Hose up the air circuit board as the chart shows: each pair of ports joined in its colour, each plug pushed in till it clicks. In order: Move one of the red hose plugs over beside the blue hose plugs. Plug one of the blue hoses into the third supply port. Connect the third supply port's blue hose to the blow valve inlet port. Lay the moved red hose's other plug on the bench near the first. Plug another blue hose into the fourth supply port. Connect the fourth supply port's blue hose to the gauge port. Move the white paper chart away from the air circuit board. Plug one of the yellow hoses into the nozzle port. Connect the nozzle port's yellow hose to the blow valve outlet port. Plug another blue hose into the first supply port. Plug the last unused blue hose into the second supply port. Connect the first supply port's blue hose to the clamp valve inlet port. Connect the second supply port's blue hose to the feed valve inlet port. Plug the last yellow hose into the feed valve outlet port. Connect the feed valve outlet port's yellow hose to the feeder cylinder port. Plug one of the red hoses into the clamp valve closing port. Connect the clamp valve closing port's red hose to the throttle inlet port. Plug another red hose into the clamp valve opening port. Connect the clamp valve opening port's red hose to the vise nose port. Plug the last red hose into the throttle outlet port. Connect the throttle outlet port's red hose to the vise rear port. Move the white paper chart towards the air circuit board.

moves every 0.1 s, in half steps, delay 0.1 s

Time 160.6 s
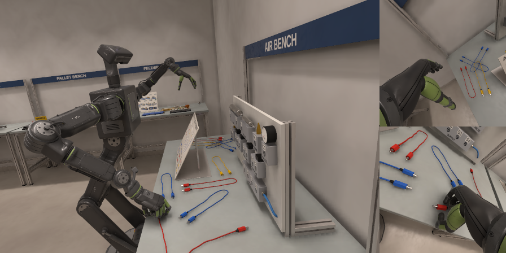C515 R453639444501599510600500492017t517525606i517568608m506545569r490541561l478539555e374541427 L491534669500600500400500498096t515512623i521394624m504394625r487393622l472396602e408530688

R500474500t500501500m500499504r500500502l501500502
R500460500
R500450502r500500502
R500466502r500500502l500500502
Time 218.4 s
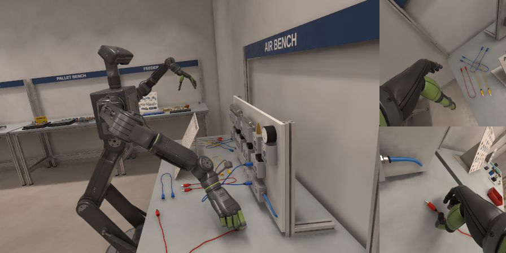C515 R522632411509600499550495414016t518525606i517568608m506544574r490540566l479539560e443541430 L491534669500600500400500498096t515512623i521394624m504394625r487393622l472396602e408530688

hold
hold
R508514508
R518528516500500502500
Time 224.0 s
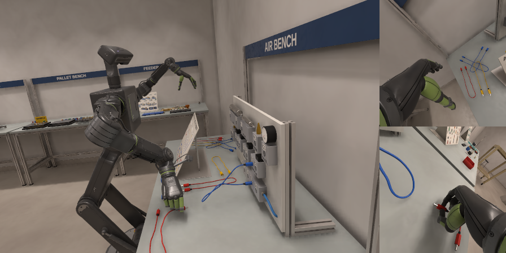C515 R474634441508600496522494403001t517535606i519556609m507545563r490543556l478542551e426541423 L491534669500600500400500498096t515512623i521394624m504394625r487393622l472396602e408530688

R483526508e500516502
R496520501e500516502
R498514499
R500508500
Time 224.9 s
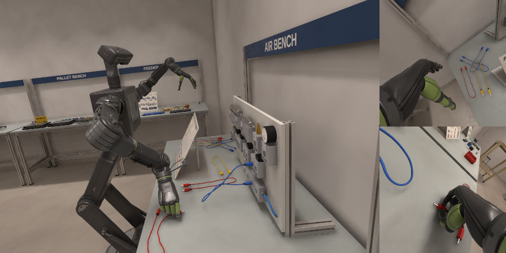C515 R472638442508600497522495402001t517535606i519556609m507545563r490543556l478542551e426544424 L491534669500600500400500498096t515512623i521394624m504394625r487393622l472396602e408530688

Rt500499500i500501500
Rt500496501i500503500
Rt500494501i500505500
Rt500489501i499512500m500499505r500499502l501498502
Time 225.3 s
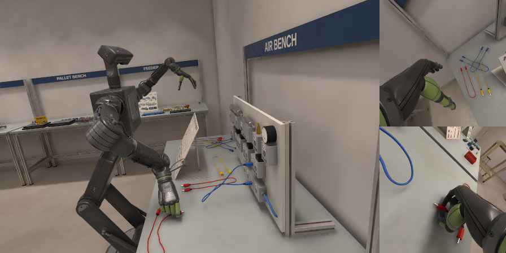C515 R472639442507600497522495402006t517531607i518559608m507545563r490543556l478542551e426544424 L491534669500600500400500498096t515512623i521394624m504394625r487393622l472396602e408530688

Rt500490501i499512499m500500506r500497504l500499503
Rt500494500i499506499m500500506r500498506l501498506
R500498500m500500506r500499503l500499505
R500488500i500498500m500499505r500500502l500500503
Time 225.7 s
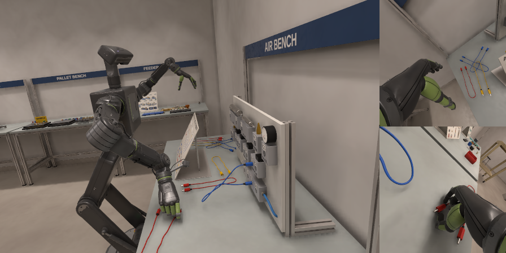C515 R472639442507600497522495402018t517523607i517569608m507544570r490540562l479539557e427544424 L491534669500600500400500498096t515512623i521394624m504394625r487393622l472396602e408530688

R500474500r500500502l500500502
R498460499t500503500i500499500r500501503
R498456499m500500501r500500502
R498470500r500500502l501500501
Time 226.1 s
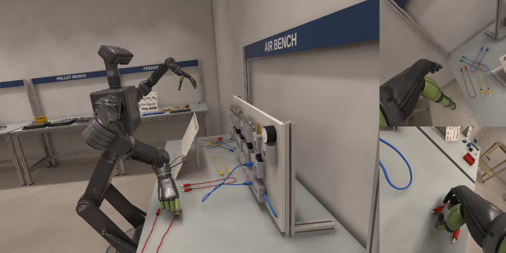C515 R472632442507600497522495402016t517525607i517568608m507543574r490541564l478539559e422541422 L491534669500600500400500498096t515512623i521394624m504394625r487393622l472396602e408530688

R500488500
hold
hold
R496482501504512499500t500499500i500501500
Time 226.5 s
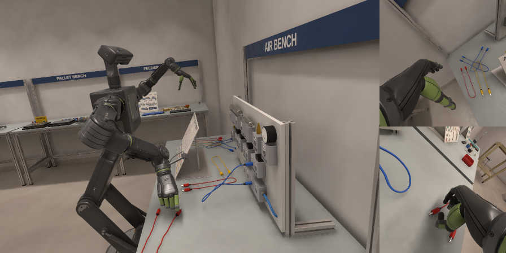C515 R472631442507600497522495403015t517526607i517568608m507543574r490541565l479539559e421541422 L491534669500600500400500498096t515512623i521394624m504394625r487393622l472396602e408530688

R490464500508524500500
R484460500511536502500
R479468499513548503500
R479478499515554503500
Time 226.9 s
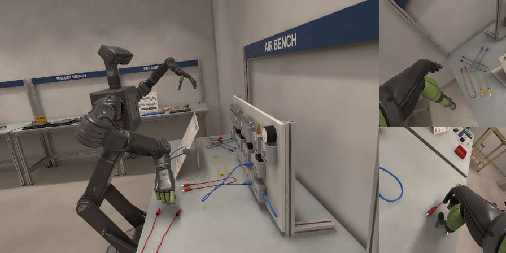C515 R469624442507600503496503400016t517525606i517569608m507543574r490541565l479539559e419539422 L491534669500600500400500498096t515512623i521394624m504394625r487393622l472396602e408530688

R481486498513556503500
R482492500509556504500
R485494506505556505500
R486496510502558508500
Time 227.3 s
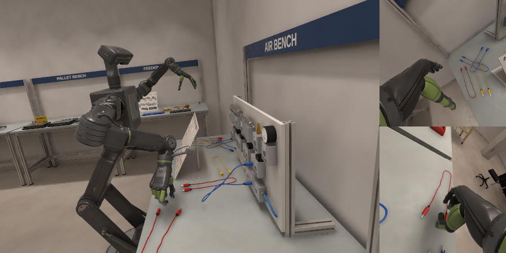C515 R466621443507600507456510411016t517525606i517569608m507543574r490541565l479539559e420539422 L491534669500600500400500498096t515512623i521394624m504394625r487393622l472396602e408530688

R489498515500558508500
R493500524500556508500e542502511
R493500532498556509500e546500514
R498500544496556509500
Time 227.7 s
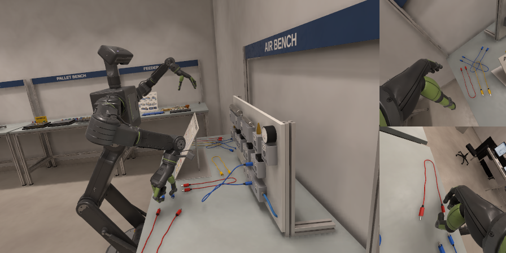C515 R464622448503600505422505438016t517525606i517569608m507543574r490541565l479539559e429540424 L491534669500600500400500498096t515512623i521394624m504394625r487393622l472396602e408530688

R499502558496556509500
R502506576494556510500
R505508587492554508500
R505512599491550506500
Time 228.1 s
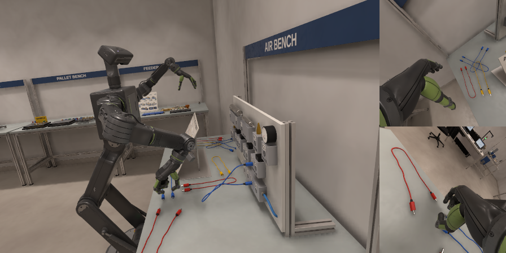C515 R464623463497600499403497474016t517525606i517569608m507543574r490541565l479539559e441543430 L491534669500600500400500498096t515512623i521394624m504394625r487393622l472396602e408530688

R506518603491546504500
R507526589493540504500
R504530567496530501500
R501528539498520499500
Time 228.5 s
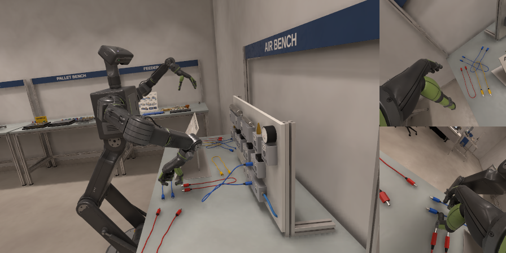C515 R466628482493600494400493504016t517525606i517569608m507543574r490541565l479539559e452549438 L491534669500600500400500498096t515512623i521394624m504394625r487393622l472396602e408530688

R500524516500512498500
R499514504500506498500
R500506500
R500502498
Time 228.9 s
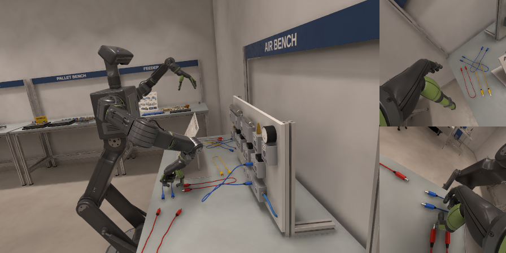C515 R466632484493600493401494510016t517525606i517569608m507543574r490541565l479540559e454551439 L491534669500600500400500498096t515512623i521394624m504394625r487393622l472396602e408530688

R498500499
hold
hold
hold
R493514496
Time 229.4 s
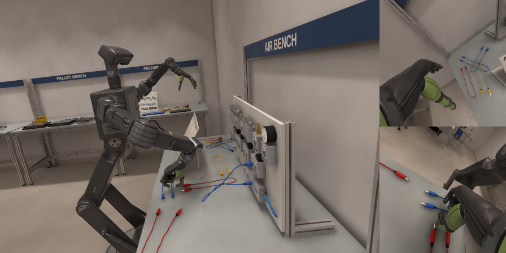C515 R466632484494600494401494509016t517525606i517569608m507543574r490541565l479539559e454551439 L491534669500600500400500498096t515512623i521394624m504394625r487393622l472396602e408530688

R489530490501502498500e498504500
R491532488
R497520486500502498500
R499512478
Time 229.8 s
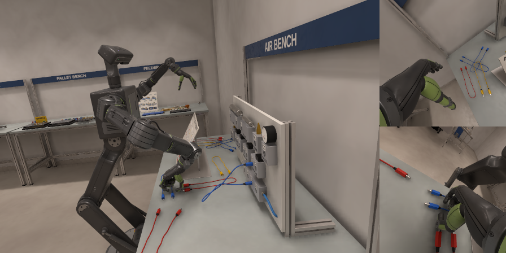C515 R465638482494600494401495511016t517525606i517569608m507543574r490541565l479539559e453552439 L491534669500600500400500498096t515512623i521394624m504394625r487393622l472396602e408530688

R503506470500500498500
R502506475
R501510485
hold
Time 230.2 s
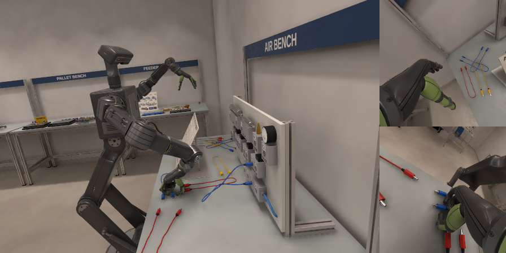C515 R466639478495600494401496511015t516526606i517569608m507543574r490541565l479539559e451552438 L491534669500600500400500498096t515512623i521394624m504394625r487393622l472396602e408530688

hold
hold
hold
Rt501504501i500495500
R497506497
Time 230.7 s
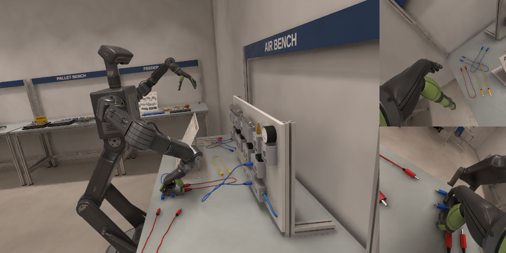C515 R466639478496600494401496511014t516526605i517568608m507543574r490541565l479540559e451552438 L491534670500600500400500498096t515512623i521394624m504394625r487393622l472396602e408530688

Ri500495500
R494506499i501495500
Rt501502501i501495500
Rt500498501i500495500
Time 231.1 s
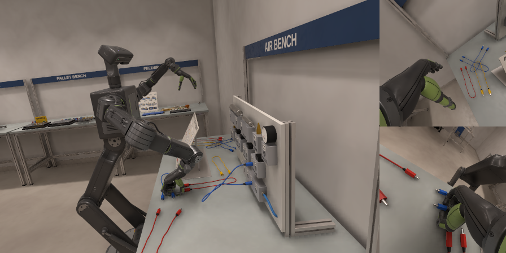C515 R466640478496600494401497511008t517530605i518561607m507543574r490541565l479539559e451552438 L491534670500600500400500498096t515512623i521394624m504394625r487393622l472396602e408530688

R495500497t500497501i500495500
R495492497i500496500
R498484499i500495500
R500476500i500495500
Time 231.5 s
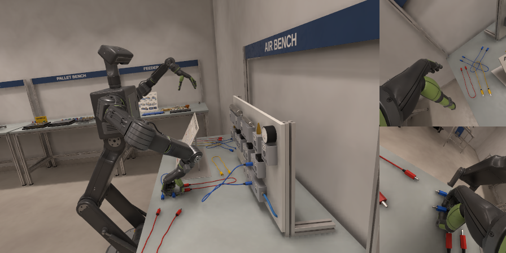C515 R465638478495600494401496511008t517527606i519556608m507543574r490541565l479539559e451551437 L491534669500600500400500498096t515512623i521394624m504394625r487393622l472396602e408530688

R500470500
R498470499t501505499i501497498
R498482499t501514495i502490493m500500497r500500498l500500498
Rt500505500i500498500m499500500r500500501l500499500
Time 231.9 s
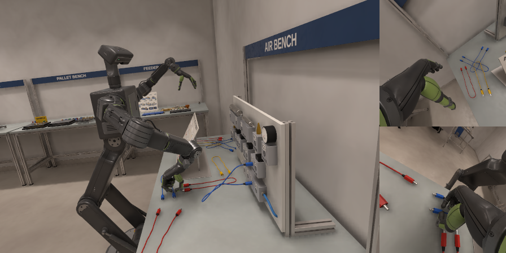C515 R465633478495600494401496511000t518532605i520550606m507543574r490541565l479540559e450549436 L491534669500600500400500498096t515512623i521394624m504394625r487393622l472396602e408530688

R500498500t500503501
Rt500502502m500500502l500500501
R499498502t500498501i498512501
R494494520t500490501i498519501
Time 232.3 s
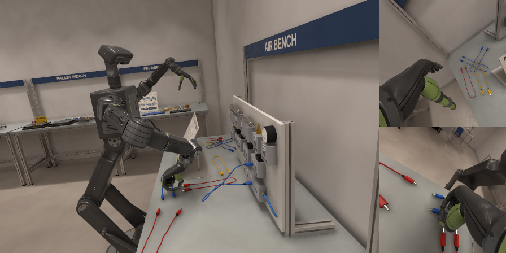C515 R466633478495600494401496511000t518536606i519552607m506543574r490541566l479539559e450549436 L491534669500600500400500498096t515512623i521394624m504394625r487393622l472396602e408530688

R492492537i498517500
R495494530
R497496513t499497500
R497498503
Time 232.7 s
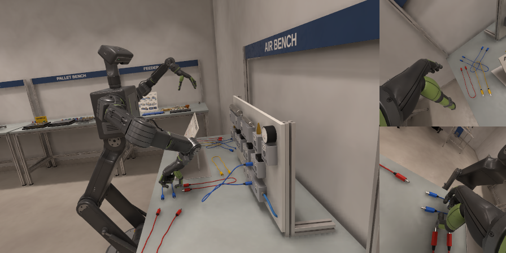C515 R465632484495600494401496511016t517525607i517569608m506543574r490541566l479539559e452550438 L491534670500600500400500498096t515512623i521394624m504394625r487393622l472396602e408530688

hold
hold
hold
R503516497
R507532494500500498500
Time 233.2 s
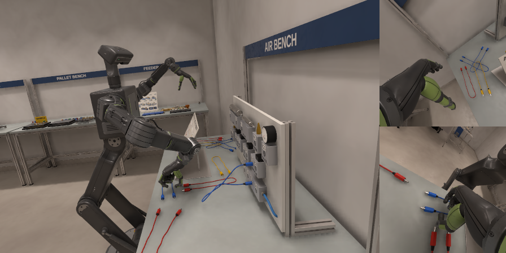C515 R465633484495600494401496511016t517525607i517569608m506543574r490541566l479539559e453551438 L491534669500600500400500498096t515512623i521394624m504394625r487393622l472396602e408530688

R504532493
R502522489
R503510479501500498500
R503504468
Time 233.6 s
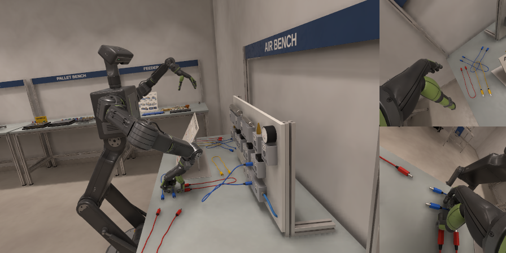C515 R466638481496600494401497511016t517525607i517569608m506543574r490541566l479539559e452553439 L491534669500600500400500498096t515512623i521394624m504394625r487393622l472396602e408530688

R502506473
R499510486
R499508496
hold
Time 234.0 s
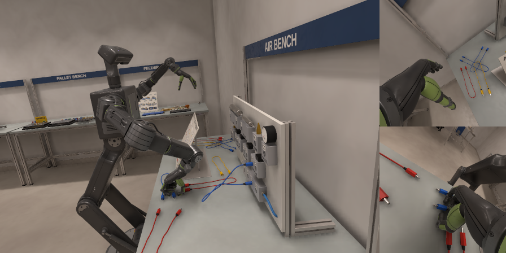C515 R467639478497600494401498511016t516526606i517569607m506543574r490541566l479539559e451552438 L491534669500600500400500498096t515512623i521394624m504394625r487393622l472396602e408530688

Rt501499501
hold
Rt502504501i501495500
R497506497
Rt501504501
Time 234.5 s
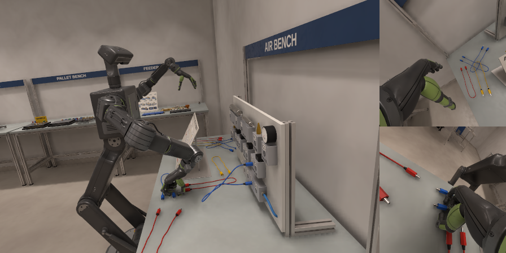C515 R467640478497600494401498511012t516527605i518566607m506543574r490541566l479539559e451552438 L491534670500600500400500498096t515512623i521394624m504394625r487393622l472396602e408530688

Ri500496501
Ri500496501
Rt501502501i500496501
Rt501503501i500495501
